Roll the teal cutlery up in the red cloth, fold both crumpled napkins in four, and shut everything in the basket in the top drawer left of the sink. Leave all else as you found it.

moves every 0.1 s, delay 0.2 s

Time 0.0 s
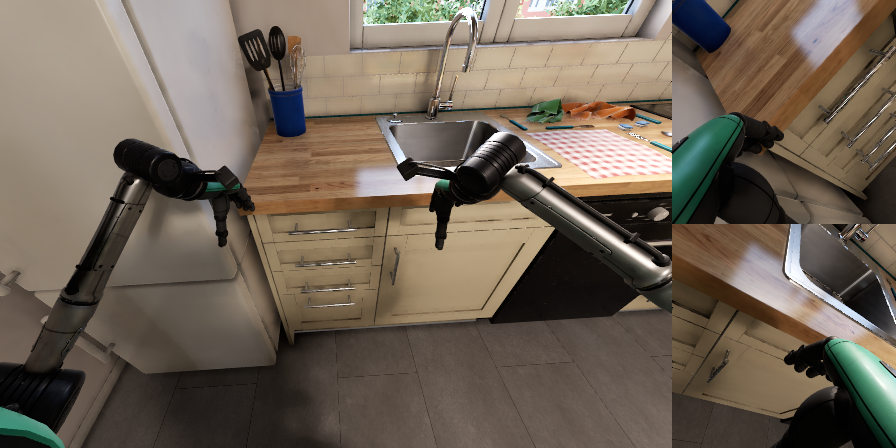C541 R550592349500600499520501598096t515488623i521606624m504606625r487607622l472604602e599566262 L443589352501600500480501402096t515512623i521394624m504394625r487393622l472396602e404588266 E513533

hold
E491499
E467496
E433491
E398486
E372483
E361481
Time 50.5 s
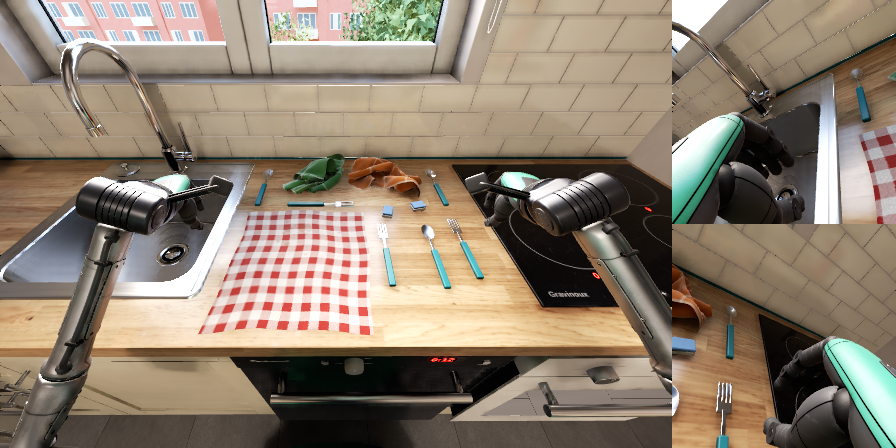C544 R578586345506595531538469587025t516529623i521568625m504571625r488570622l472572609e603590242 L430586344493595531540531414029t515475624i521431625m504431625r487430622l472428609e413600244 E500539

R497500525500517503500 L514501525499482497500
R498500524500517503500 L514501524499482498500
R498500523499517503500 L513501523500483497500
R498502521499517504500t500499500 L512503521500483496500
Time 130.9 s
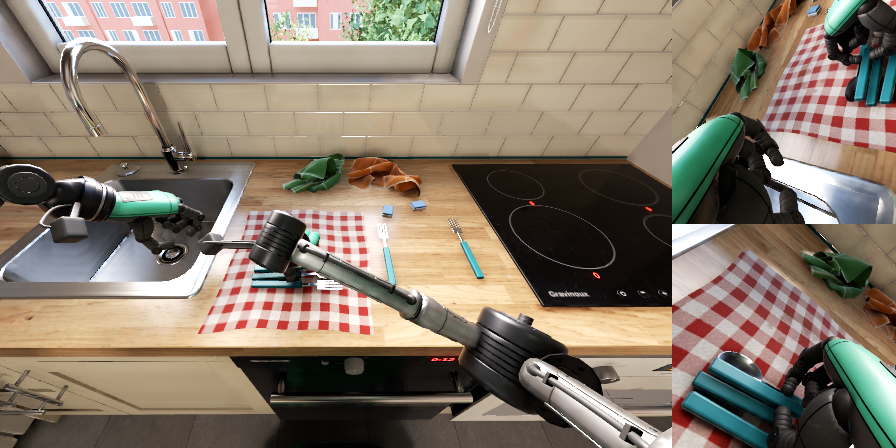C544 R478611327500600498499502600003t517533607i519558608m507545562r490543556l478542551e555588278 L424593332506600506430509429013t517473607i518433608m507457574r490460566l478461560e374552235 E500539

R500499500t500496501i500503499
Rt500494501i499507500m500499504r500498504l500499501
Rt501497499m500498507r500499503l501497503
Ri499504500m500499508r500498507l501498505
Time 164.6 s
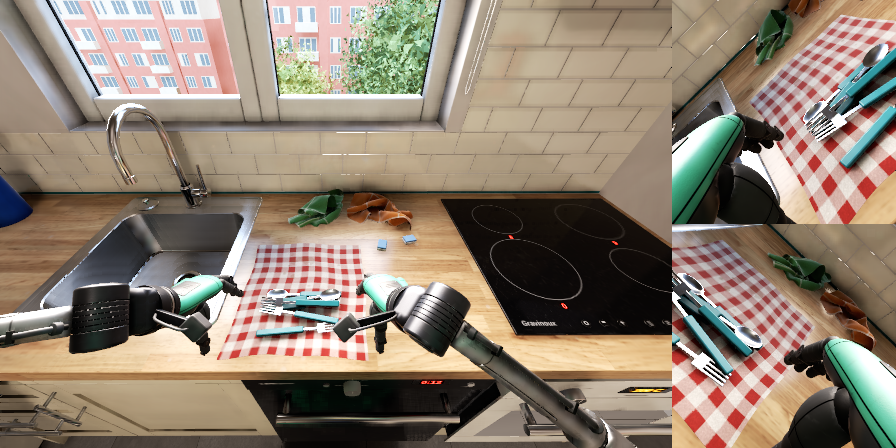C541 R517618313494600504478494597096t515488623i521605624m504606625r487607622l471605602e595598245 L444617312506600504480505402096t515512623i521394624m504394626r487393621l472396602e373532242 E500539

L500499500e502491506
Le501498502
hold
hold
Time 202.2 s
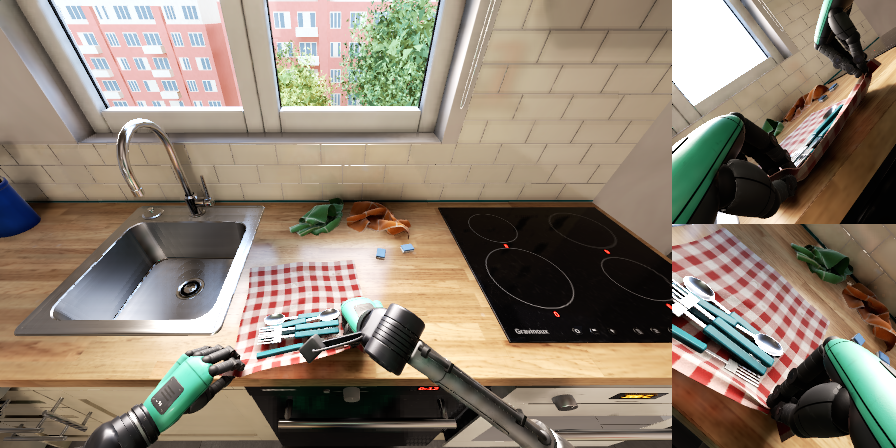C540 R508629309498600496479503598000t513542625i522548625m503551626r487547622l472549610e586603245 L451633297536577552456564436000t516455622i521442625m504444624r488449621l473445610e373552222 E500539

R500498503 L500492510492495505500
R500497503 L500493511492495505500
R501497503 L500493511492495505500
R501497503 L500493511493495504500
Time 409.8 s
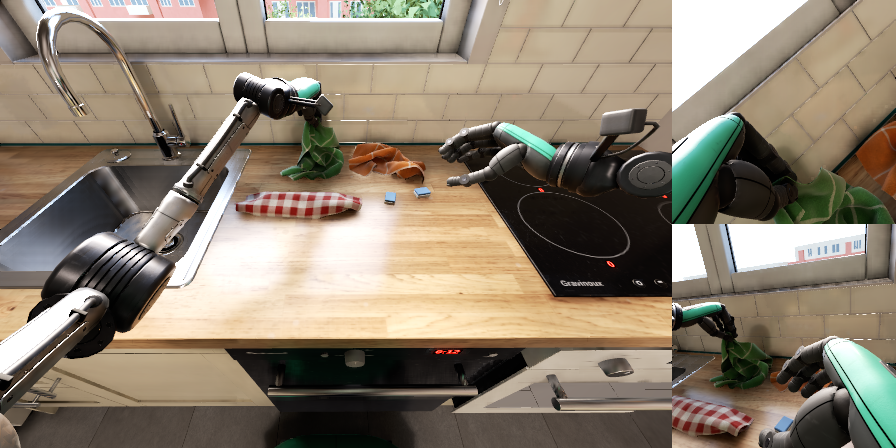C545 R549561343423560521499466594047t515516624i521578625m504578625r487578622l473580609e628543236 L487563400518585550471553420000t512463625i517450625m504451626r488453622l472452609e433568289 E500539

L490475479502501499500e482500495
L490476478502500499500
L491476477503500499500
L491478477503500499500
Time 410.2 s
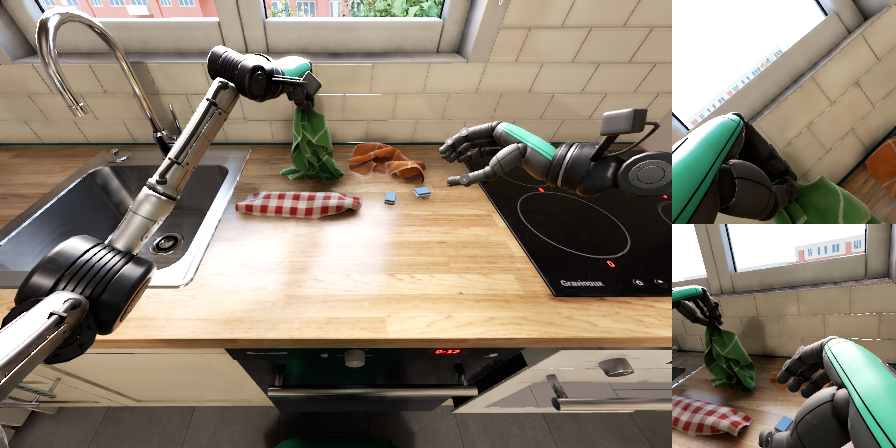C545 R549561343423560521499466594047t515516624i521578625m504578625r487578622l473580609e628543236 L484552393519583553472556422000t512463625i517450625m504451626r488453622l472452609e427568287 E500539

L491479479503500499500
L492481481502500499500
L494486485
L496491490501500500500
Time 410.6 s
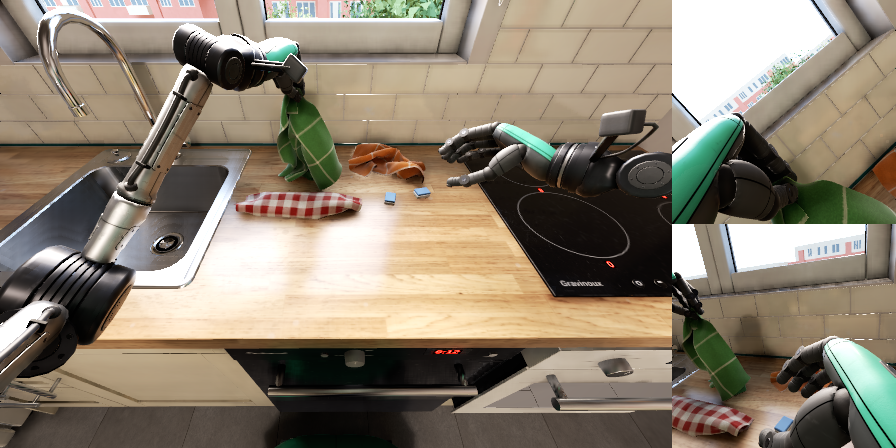C545 R549561343423560521499466594047t515516624i521578625m504578625r487578622l473580609e628543236 L480543384520580557473560425000t512463625i517450625m504451626r488453622l472452609e421570285 E500539

L498495496
hold
L500499500
hold
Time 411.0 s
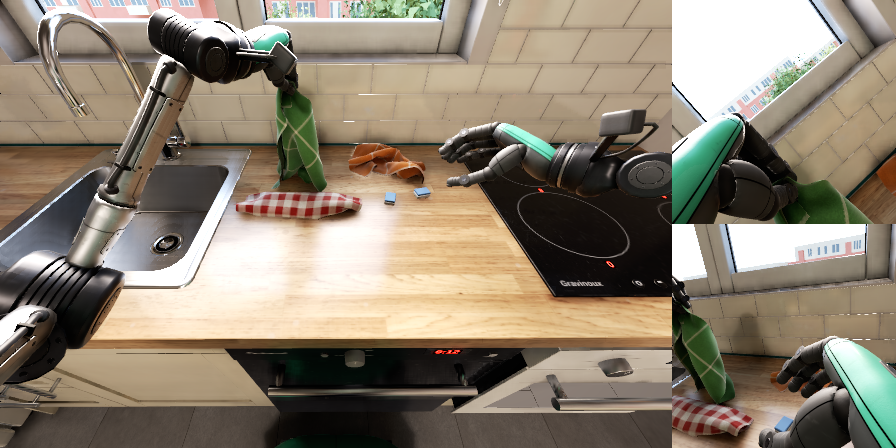C545 R550561343423560521499466594047t515516624i521578625m504578625r487578622l473580609e628543236 L478539379520579558473561426000t512463625i517450625m504451626r488453622l472452609e419570284 E500539

hold
hold
hold
hold
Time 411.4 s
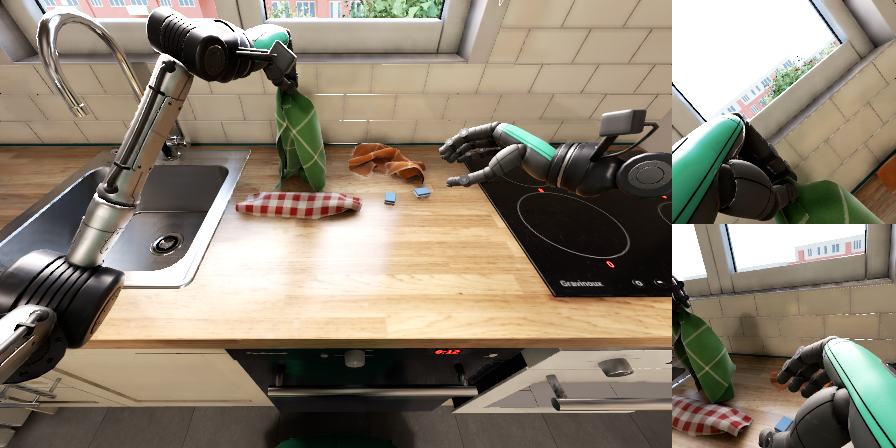C545 R550561343423560521499466594047t515516624i521578625m504578625r487578622l473580609e628543236 L478539379520579558473561426000t512463625i517450625m504451626r488453622l472452609e419570284 E500539

R500498500 L500498500
R500494499e500498499 L500493499e501495499
R500487499501500500500e499495499 L500486499e503489498
R500480499e498491498 L500479498e504482496
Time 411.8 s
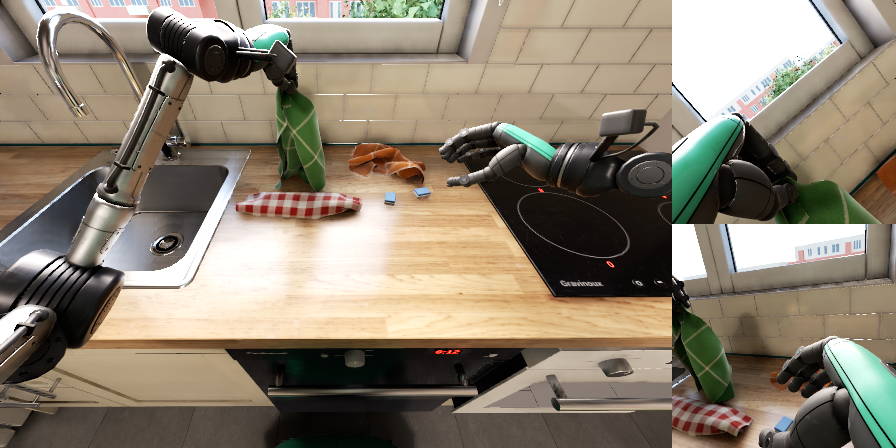C545 R550561343423560521499466594047t515516624i521578625m504578625r487578622l473580609e628543236 L478538379520579558473561426000t512463625i517450625m504451626r488453622l472452609e419570284 E500539

R500475499e498489499 L500475498e505478496
R500471499e497488500 L500470499501500500500e506474497
R499472499e497488500 L500473500e505474497
R499476500e497487500 L500476500e503476496
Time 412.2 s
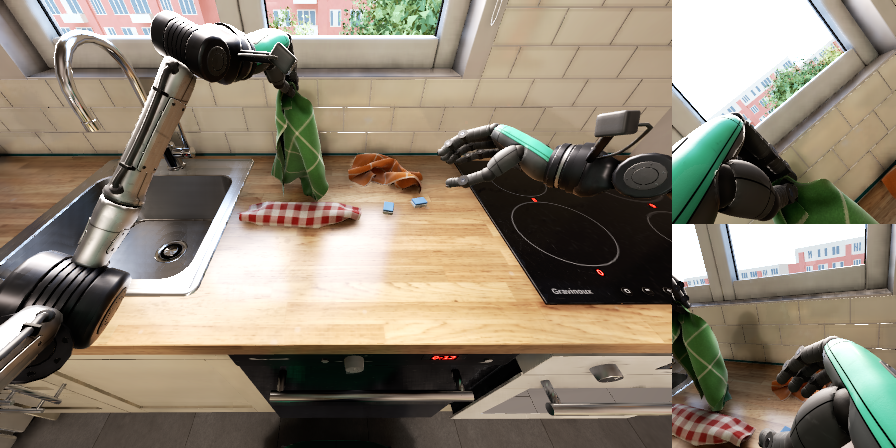C544 R550560345423560522499465594047t515516624i521578625m504578625r487578622l473580609e627547238 L478537381520579558473561426000t512463625i517450625m504451626r488453622l472452609e421570285 E500539

R500479500e497488500 L499480500e503477496
R500479500e497487500 L499479500e503477496
R500478500e497486500 L500478500e503476497
R500478500e497485500 L500478500e503477497
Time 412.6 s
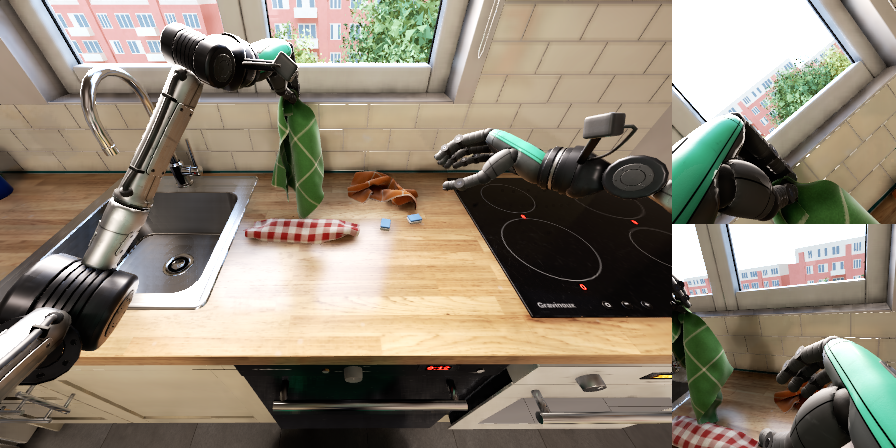C542 R549560348423560522499465594047t515516624i521578625m504578625r487578622l473580609e626552241 L478537385520579558473562426000t512463625i517450625m504451626r488453622l472452609e422570287 E500539

R500479500e497486500 L500480500e503477497
R500479500e497485500 L500479501e503477497
R500478501e497485500 L500479501e503477498
R500480500e497486501 L500480500499500500500e503478498
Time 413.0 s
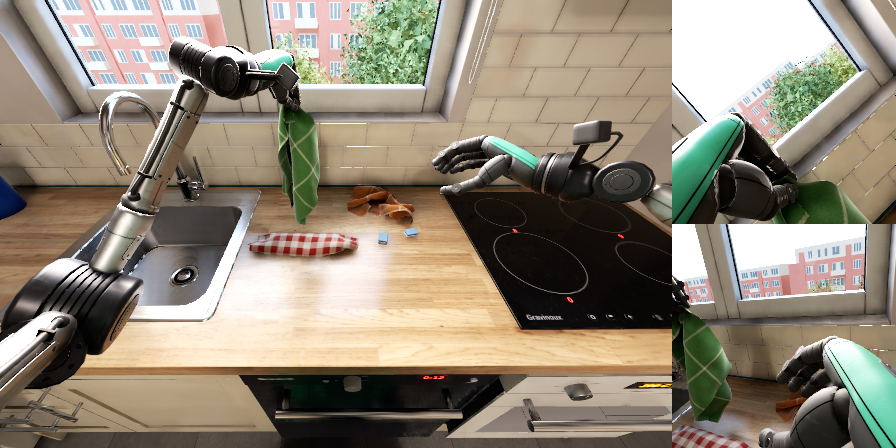C541 R549561351423560522499465594047t515516624i521578625m504578625r487578622l473580609e625556243 L478538387521579558473562426000t512463625i517450625m504451626r488453622l472452609e424571289 E500539

R500481500e497487500 L500481500e503479498
R500482500e496487500 L500481500e503480497
R500483501e496488500 L500484500e502482496
R500490500e496494500 L500490500e502488496
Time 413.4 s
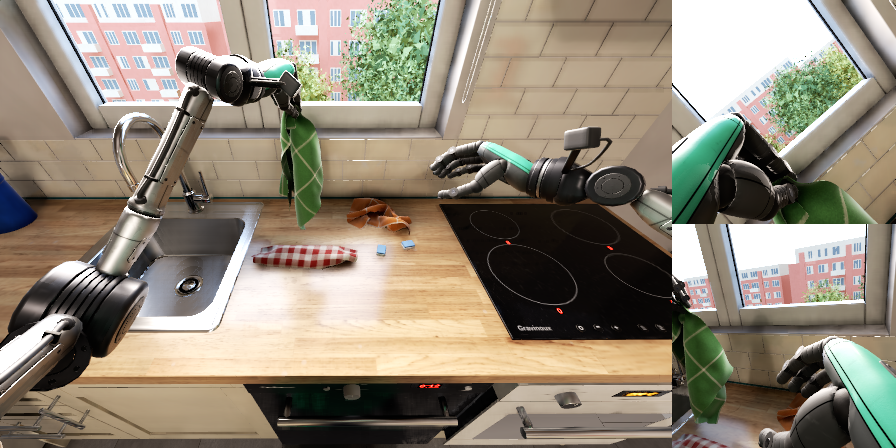C540 R549563352423560522499465594047t515516624i521578625m504578625r487578622l473580609e623560245 L478540389521579558473561426000t512463625i517450625m504451626r488453622l472452609e425571290 E500539

Re496502500
hold
hold
hold
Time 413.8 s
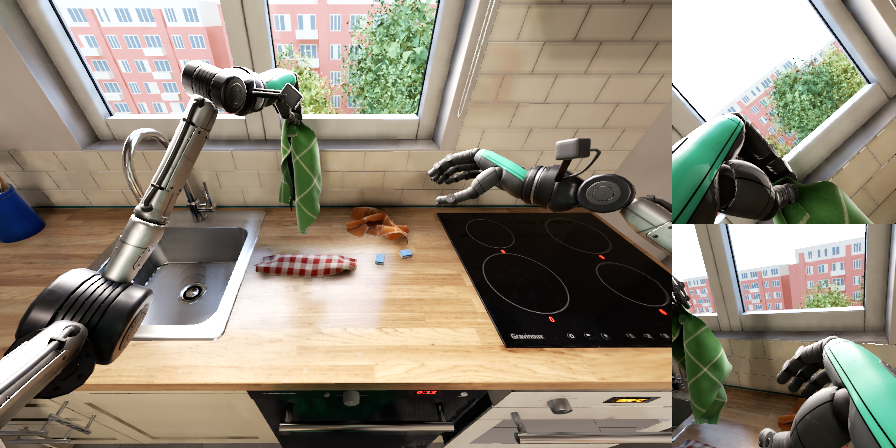C540 R550565353423560522499465594047t515516624i521578625m504578625r487578622l473580609e622565246 L478543390521579558473561426000t512463625i517450625m504451626r488453622l472452609e426573289 E500539

hold
hold
hold
hold
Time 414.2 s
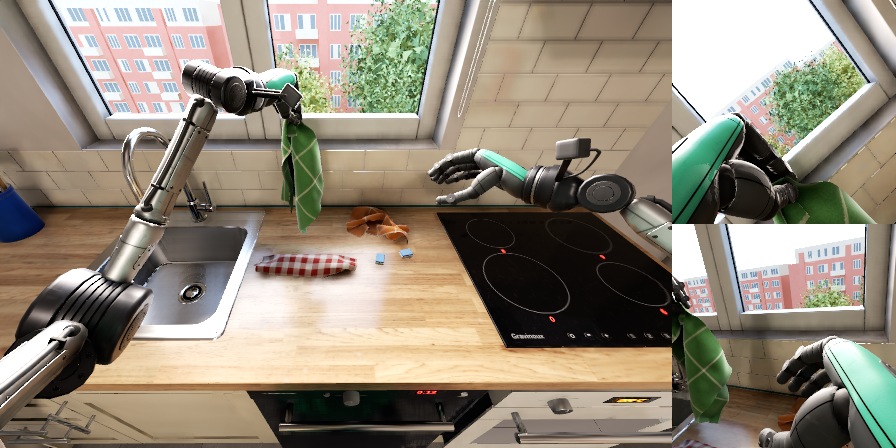C540 R550565353423560522499465594047t515516624i521578625m504578625r487578622l473580609e622565246 L478543390520579558473561426000t512463625i517450625m504451626r488453622l472452609e426573289 E500539

hold
hold
hold
hold
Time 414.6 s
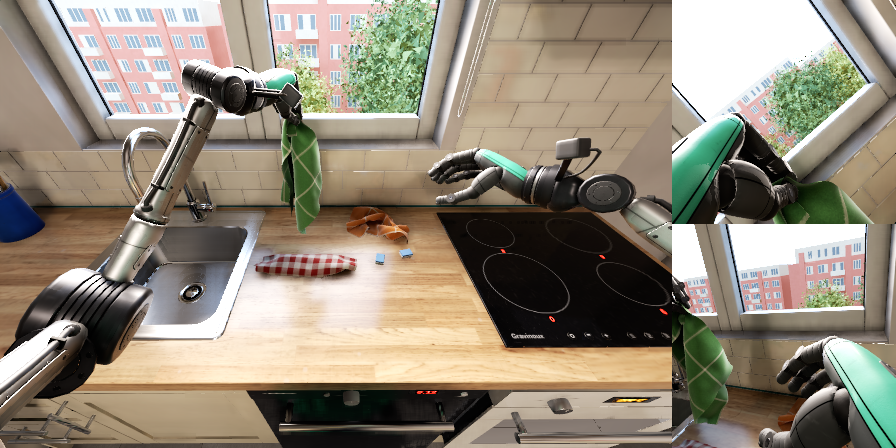C540 R550565353423560522499465594047t515516624i521578625m504578625r487578622l473580609e622565246 L478542390520579558473561426000t512463625i517450625m504451626r488453622l472452609e426573289 E500539

hold
L499499497
L499499495
L499500490501500499500
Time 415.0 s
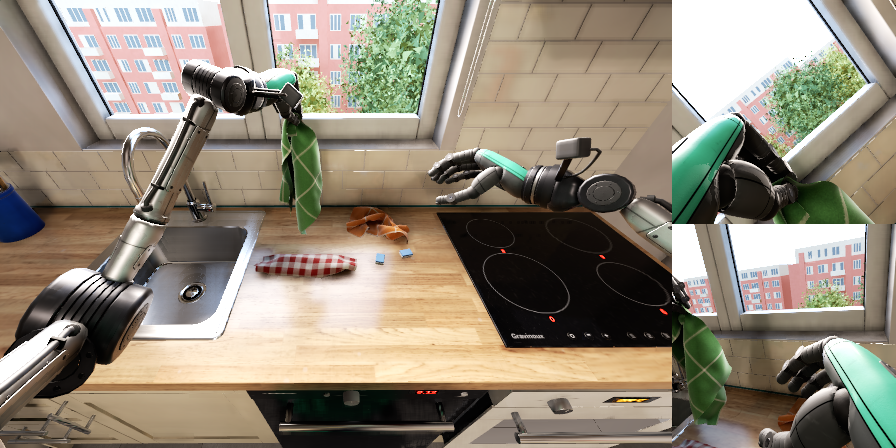C540 R550565353423560522499465594047t515516624i521578625m504578625r487578622l473580609e622565246 L478542390520579558473561426000t512463625i517450625m504451626r488453622l472452609e426573289 E500539

L499500486
L498501481502500499500
L497500478
L496501474502500500500
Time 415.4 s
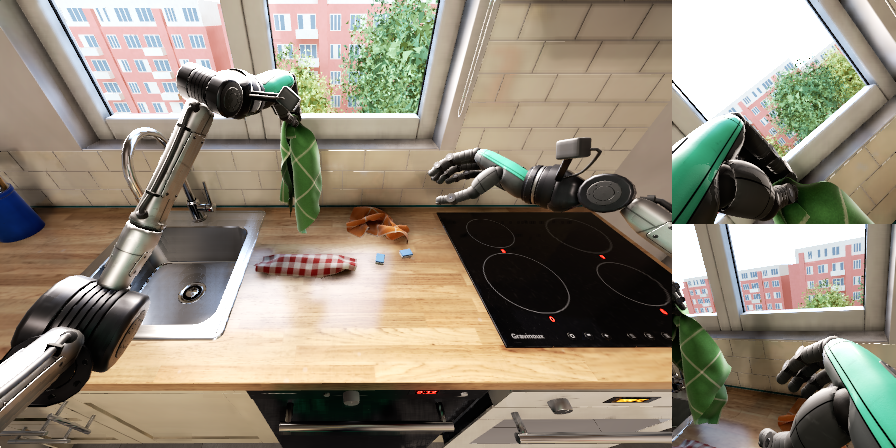C540 R550565353423560522499465594047t515516624i521578625m504578625r487578622l473580609e622565246 L478543386521578558474562426000t512463625i517450625m504451626r488453622l472452609e424575287 E500539

L496500471502500499500
L496501470502500499500
L497501470502500499500
L497501470502500499500
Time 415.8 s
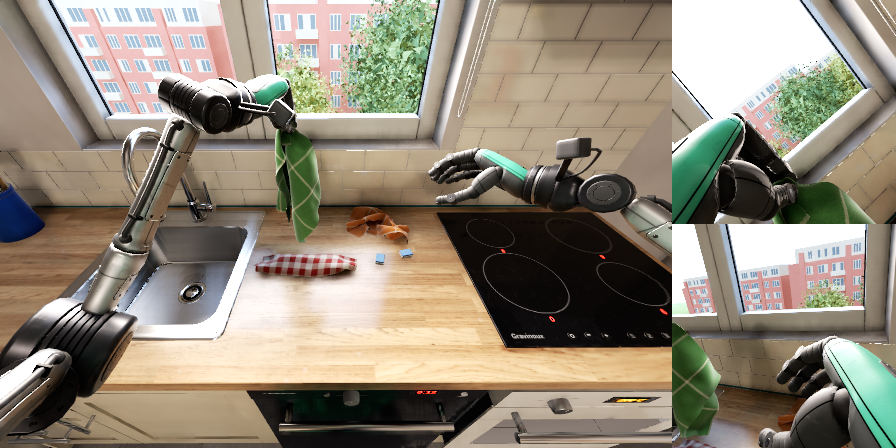C540 R550565353423560522499465594047t515516624i521578625m504578625r487578622l473580609e622565246 L477543376522576561475565428000t512463625i517450625m504451626r488453622l472452609e420580282 E500539

L497501470502500499500
L496502470
L496502470502501500500
L497501472502501499500
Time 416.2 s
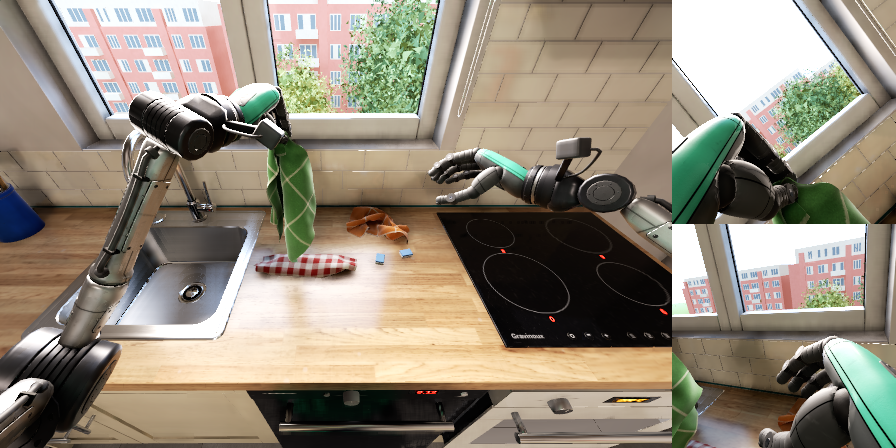C540 R550565353423560522499465594047t515516624i521578625m504578625r487578622l473580609e622565246 L476543364523574564476568430000t512463625i517450625m504451626r488453622l472452609e416586275 E500539

L497501475502500499500
L498500480
L498501484501500500500
L499500489
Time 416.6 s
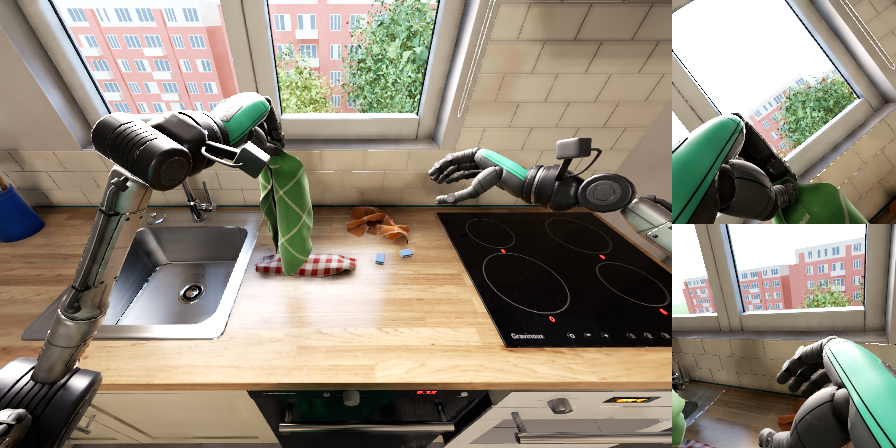C540 R550565353423560522499465594047t515516624i521578625m504578625r487578622l473580609e622565246 L474544353524571566476570433000t512463625i517450625m504451626r488453622l472452609e413590268 E500539

L499500492
hold
hold
hold
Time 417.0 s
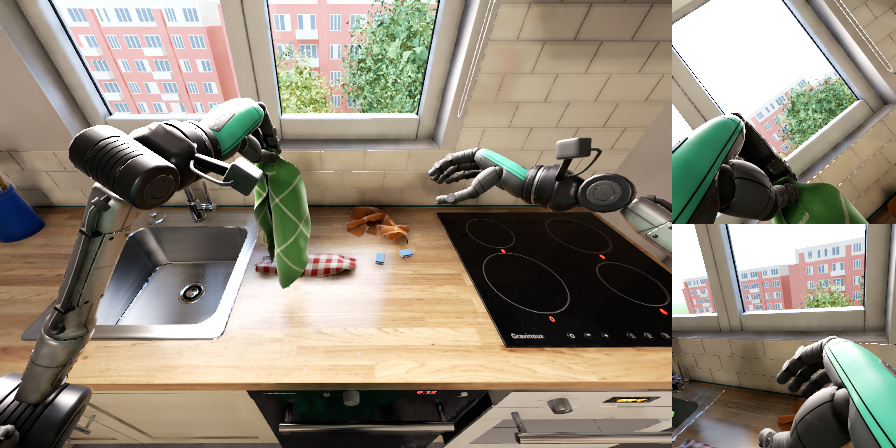C540 R550565353423560522499465594047t515516624i521578625m504578625r487578622l473580609e622565246 L474544348524571567476571433000t512463625i517450625m504451626r488453622l472452609e411591265 E500539

hold
hold
hold
hold
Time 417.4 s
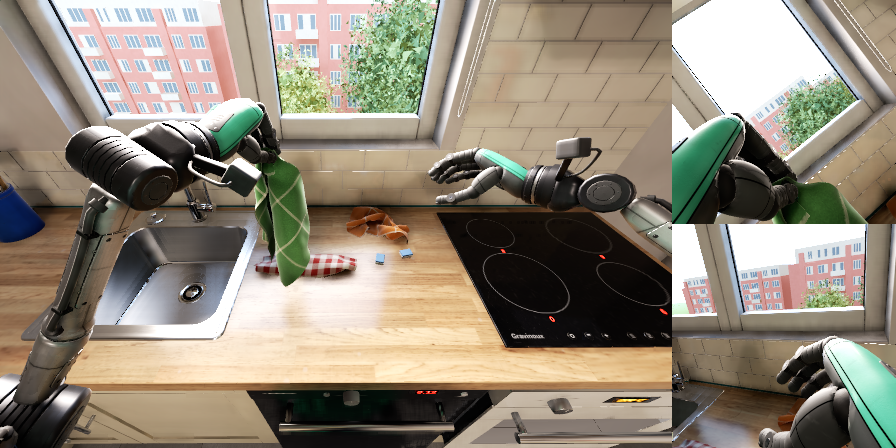C540 R550565353423560522499465594047t515516624i521578625m504578625r487578622l473580609e622565246 L474544347524571567476571433000t512463625i517450625m504451626r488453622l472452609e411591265 E500539

hold
hold
hold
hold
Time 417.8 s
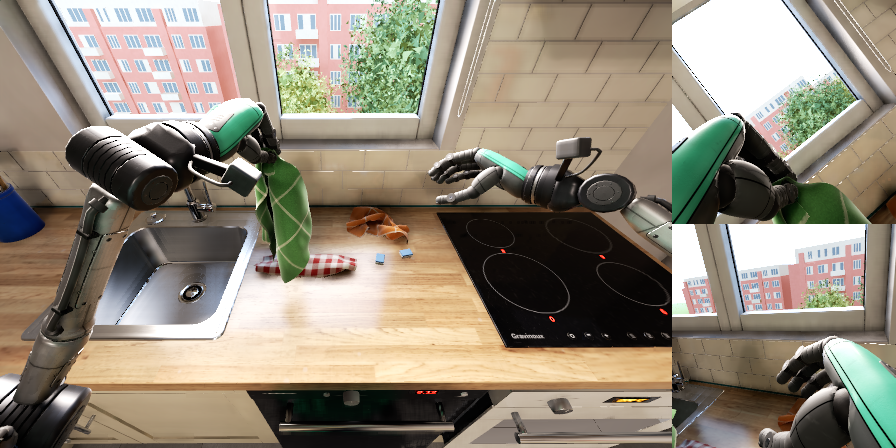C540 R550565353423560522499465594047t515516624i521578625m504578625r487578622l473580609e622565246 L474544348524571566476571433000t512463625i517450625m504451626r488453622l472452609e411591265 E500539

hold
hold
hold
hold
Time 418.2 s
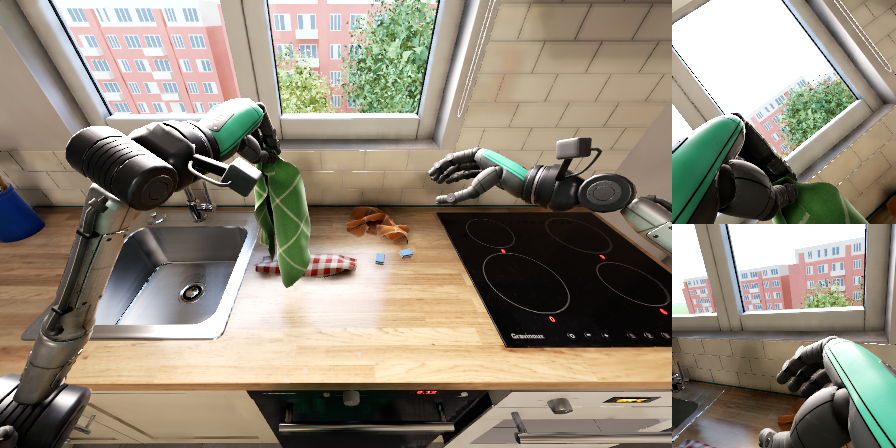C540 R550565353423560522499465594047t515516624i521578625m504578625r487578622l473580609e622565246 L474544348524571566476571433000t512463625i517450625m504451626r488453622l472452609e411591265 E500539

hold
hold
hold
hold
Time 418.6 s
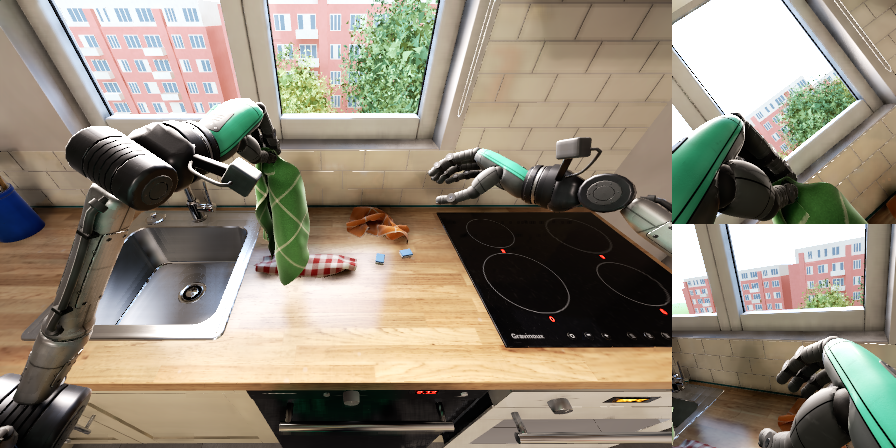C540 R550565353423560522499465594047t515516624i521578625m504578625r487578622l473580609e622565246 L474544348524571566476571433000t512463625i517450625m504451626r488453622l472452609e411591265 E500539

hold
hold
hold
hold
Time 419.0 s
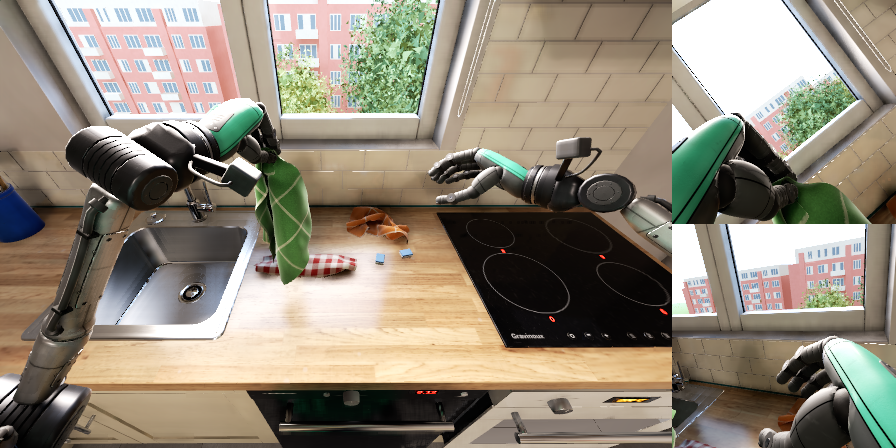C540 R550565353423560522499465594047t515516624i521578625m504578625r487578622l473580609e622565246 L474544348524571566476571433000t512463625i517450625m504451626r488453622l472452609e411591265 E500539

hold
hold
hold
hold
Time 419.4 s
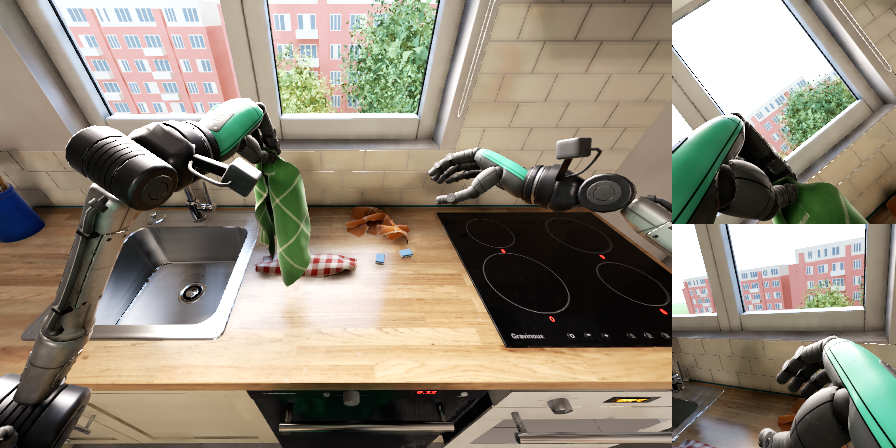C540 R550565353423560522499465594047t515516624i521578625m504578625r487578622l473580609e622565246 L474544348524571566476571433000t512463625i517450625m504451626r488453622l472452609e411591265 E500539

hold
hold
hold
hold
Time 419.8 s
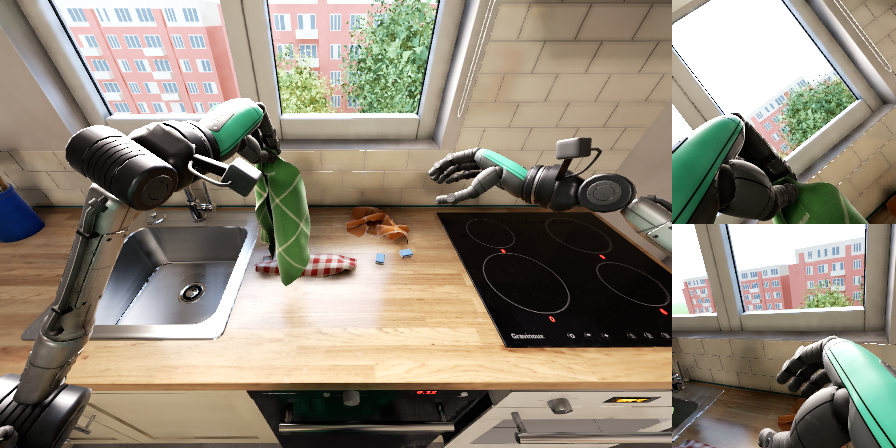C540 R550565353423560522499465594047t515516624i521578625m504578625r487578622l473580609e622565246 L474544348524571566476571433000t512463625i517450625m504451626r488453622l472452609e411591265 E500539

hold
hold
hold
hold
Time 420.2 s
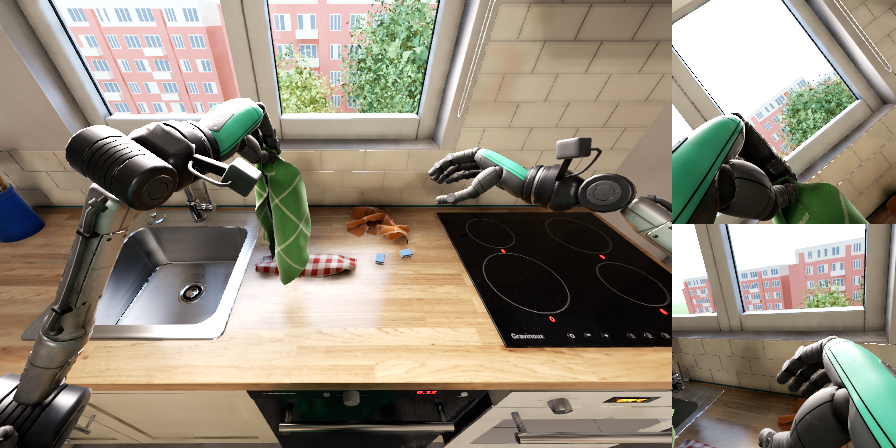C540 R550565353423560522499465594047t515516624i521578625m504578625r487578622l473580609e622565246 L474544348524571566476571433000t512463625i517450625m504451626r488453622l472452609e411591265 E500539

hold
hold
hold
hold
hold
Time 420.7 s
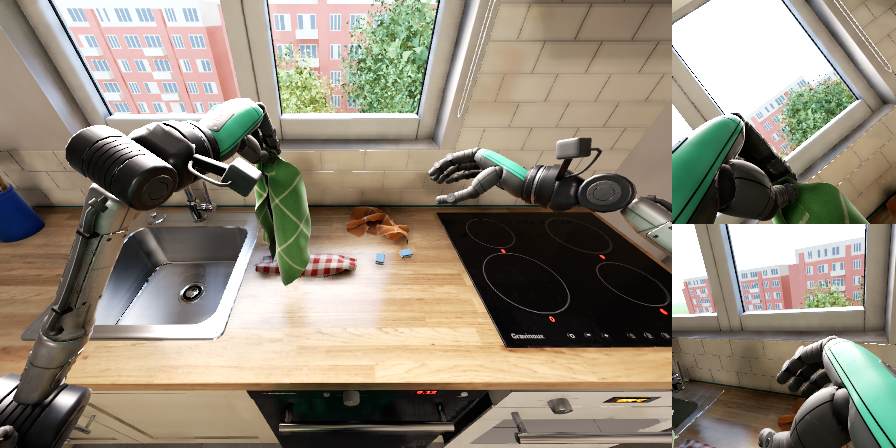C540 R550565353423560522499465594047t515516624i521578625m504578625r487578622l473580609e622565246 L474544348524571566476571433000t512463625i517450625m504451626r488453622l472452609e411591265 E500539

hold
hold
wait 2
R497503501500498500500t500502500i500498500m500499500r500498500
R494508501500496501500t500505500i500495500m500495500r500495500l500496500
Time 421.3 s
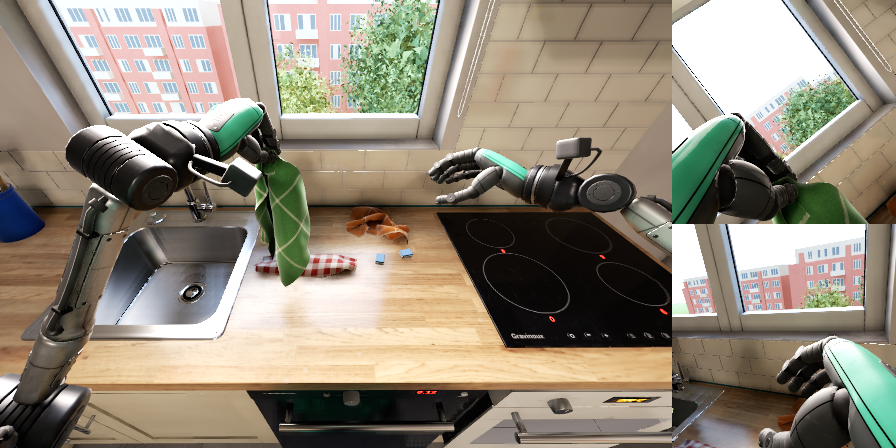C540 R550565353423560522499465594047t515516624i521578625m504578625r487578622l473580609e622565246 L474544348524571566476571433000t512463625i517450625m504451626r488453622l472452609e411591265 E500539

R489515502500492502500t500505500 L500500500
R485521503500489503500t500505500i500495500m500495500r500495500l500496500
R481524504500486503500i500499500m500499500l500496500
R480525504501485504500t500509498i500495499m500498499
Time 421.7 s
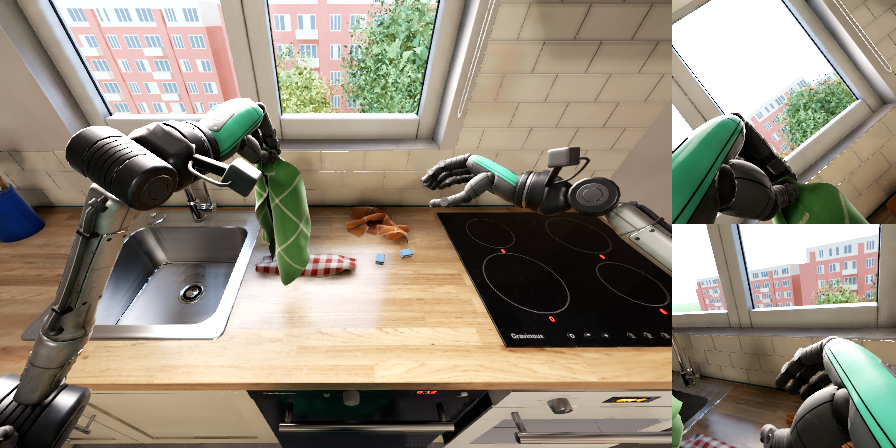C540 R546569354420559516493465593038t515520624i521573625m504573625r487574622l473577609e619569248 L474544348524571567476571433000t512463625i517450625m504451626r488453622l472452609e411591265 E500539

R479526504501485504500t500501500i500499500m500499500
R479527504501486504500t500506499i500496500m500498500
R479526504501486503500t500497501i500501501m500500501
R479527504500485503500i500501500
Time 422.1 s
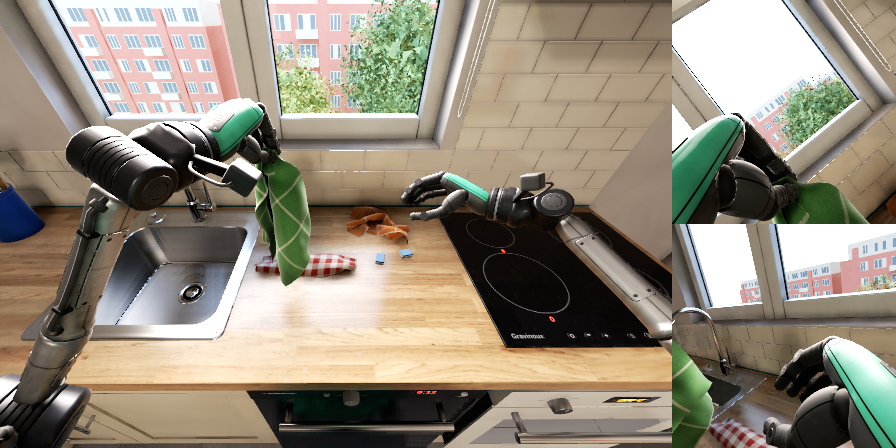C540 R538580355416554499475463590030t515525624i521570625m504571625r487571622l473573609e609581254 L474544347524571566476571433000t512463625i517450625m504451626r488453622l472452609e411591265 E500539

R479527504500485504500
R479527504501485504500
R480525504501486503500
R482523504501488503500
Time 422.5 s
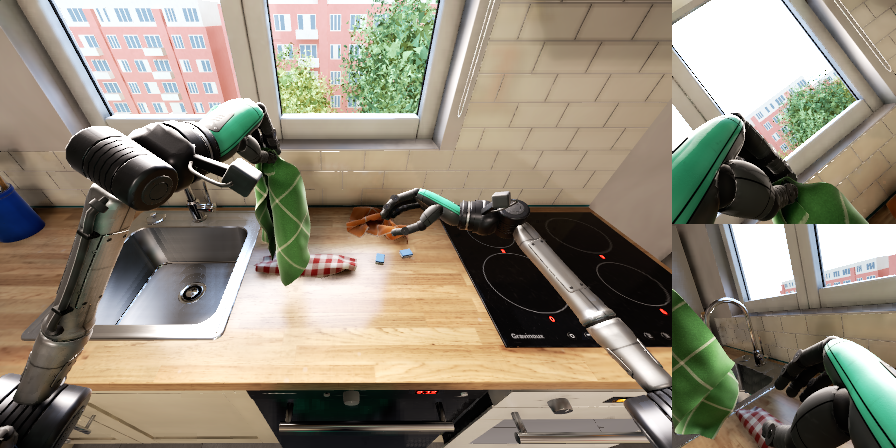C540 R529591355415549481459461583032t515523624i521570625m504571626r487571622l473573609e598587263 L474544347524571567476571433000t512463625i517450625m504451626r488453622l472452609e411591265 E500539

R487517503500491502500
R491511501500494501500
R496505500500497500500
hold
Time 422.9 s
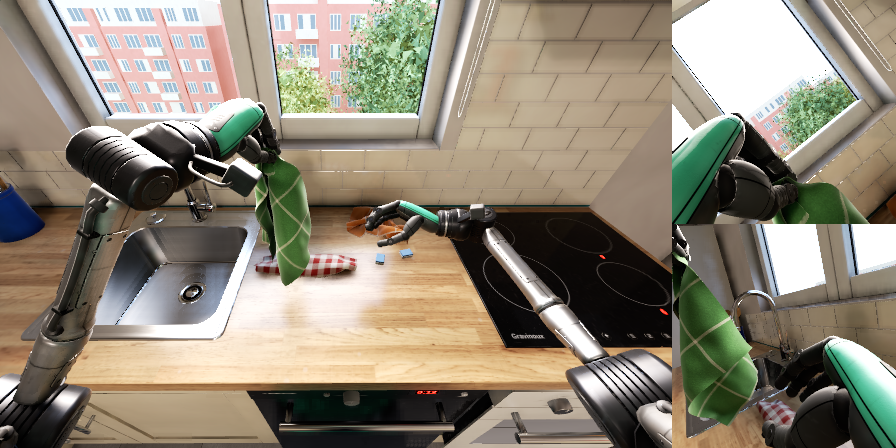C540 R523599356417546468448459575032t515523625i521571625m504571626r487571622l473573609e587588272 L474544347524571566476571433000t512463625i517450625m504451626r488453622l472452609e411591265 E500539

R500500500
hold
hold
hold
hold
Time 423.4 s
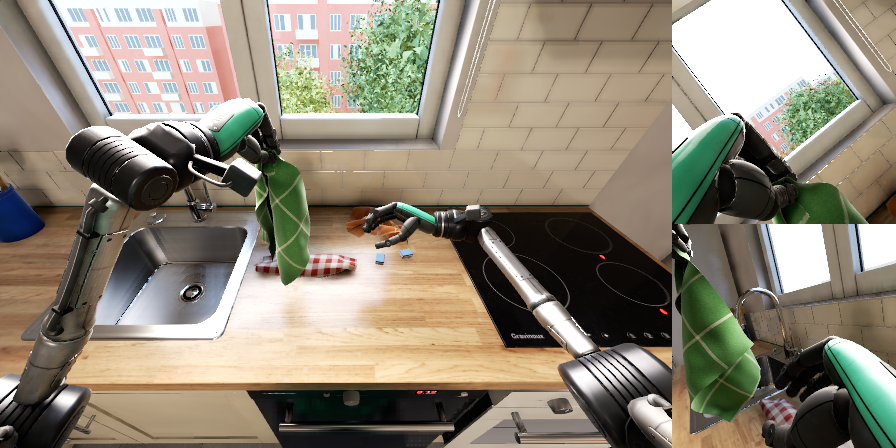C540 R522600356417546467447458574032t515523625i521571625m504571626r487571622l473573609e585588273 L474544348524571567476571433000t512463625i517450625m504451626r488453622l472452609e411591265 E500539

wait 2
L500500500500501500500
R499499500 L500500500500502500500
R499498500499500500500 L499500500500503500500
R498497500 L499499500500505500500
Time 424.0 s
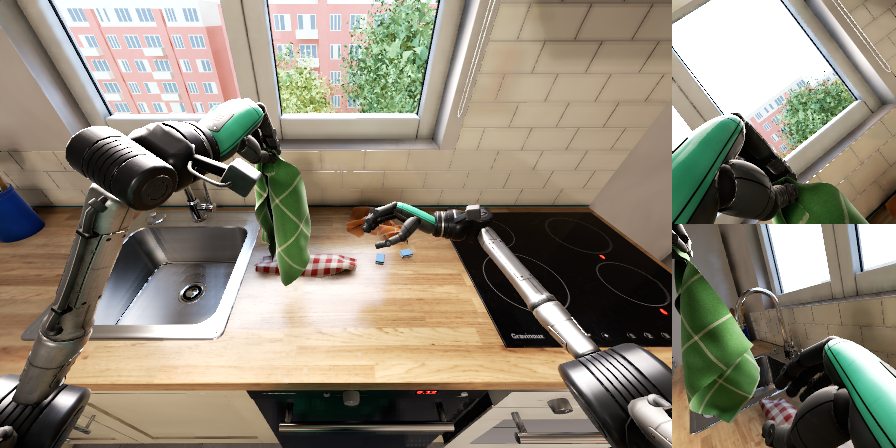C540 R522600356417546467447458574032t515523625i521571625m504571626r487571622l473573609e585588273 L474544348524571566476571434000t512463625i517450625m504451626r488453622l472452609e411591265 E500539

R498497500498500500500 L499500500500507500500
R497496500497501500500 L499500500500509500500
R497496500497501500500 L499500500500510499500
R496496500497501500500 L498499501500511499500
